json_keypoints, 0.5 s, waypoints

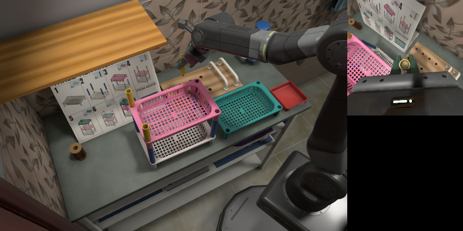R 646 -5 290, 50 19 -84, 35 -94 0, 19. Camera 189 515 1000, 38 -40 -83, -74 -67 -2
{"arm": {"points": [586.5, -28.0, 391.6, 639.5, 13.4, 290.3, 653.4, -23.3, 290.1]}}

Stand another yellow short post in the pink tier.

{"arm": {"points": [564.8, -12.0, 433.6, 618.9, 22.4, 331.6, 627.0, 2.8, 331.5]}}
